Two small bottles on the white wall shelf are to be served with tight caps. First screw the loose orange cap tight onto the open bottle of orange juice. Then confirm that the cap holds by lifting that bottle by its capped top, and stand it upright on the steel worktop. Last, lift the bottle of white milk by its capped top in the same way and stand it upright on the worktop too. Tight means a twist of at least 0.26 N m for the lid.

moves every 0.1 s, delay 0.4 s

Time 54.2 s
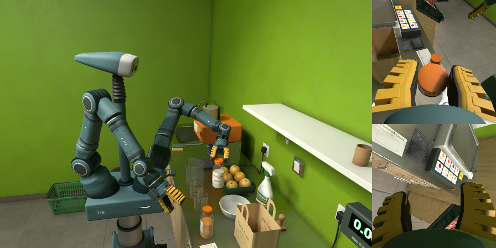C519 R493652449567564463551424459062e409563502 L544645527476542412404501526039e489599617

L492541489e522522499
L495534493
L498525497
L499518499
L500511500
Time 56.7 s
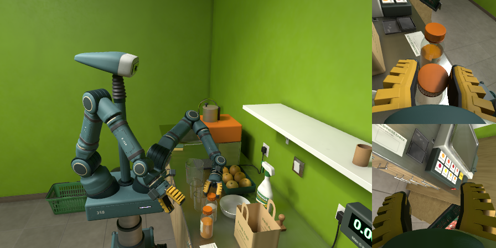C519 R493652449567564463551424459062e409563502 L536685514473543414405500530039e511620617

hold
L501494503500500500507
L502486507
L504474513
L506464518
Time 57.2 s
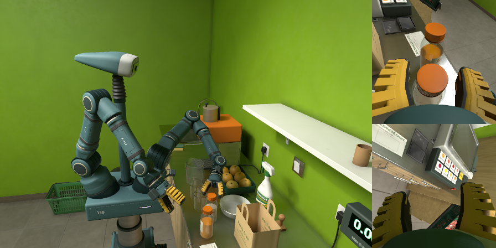C519 R493652449567564463551424459062e409563502 L536685514473543414405500530058e511620617

L507458521
L506459520e472480502
L504469515e479488502
L503481510e488494501
L502491505e495497501
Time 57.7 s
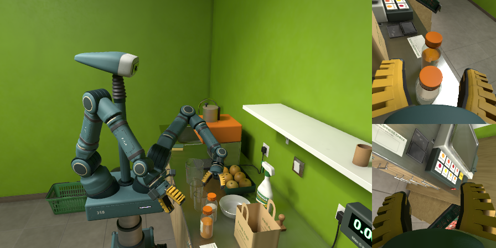C519 R493652449567564463551424459062e409563502 L538673520473543414405500530067e504612618

Le499500501
hold
hold
hold
hold
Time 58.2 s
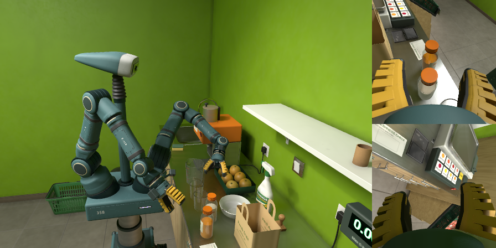C519 R493652449567564463551424459062e409563502 L540661526473543414405500530067e495605618

hold
hold
hold
hold
hold
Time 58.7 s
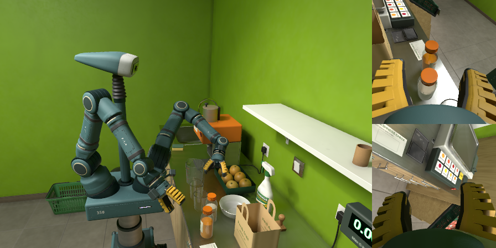C519 R493652449567564463551424459062e410563502 L540661526473543414405500530067e495606618

hold
hold
hold
hold
hold
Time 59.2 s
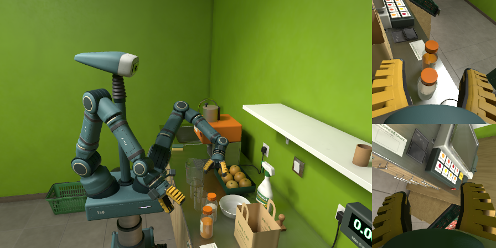C519 R493652449567564463551424459062e410563502 L540661526473543414405500530067e495606618

done
